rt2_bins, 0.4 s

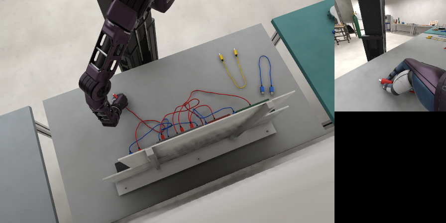R -29 -328 861, -60 21 -77, 34 94 0, 2, tips 14 29 104, 13 49 105, 6 37 60, -8 34 53, -18 33 48. Base. Camera 433 -596 2058, -16 26 -95, 88 48 -2

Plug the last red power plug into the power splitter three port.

0 135 103 170 128 128 165 255 127 122 132 126 135 133 128 128 125 128 128 126 129 129 126 128 128 128
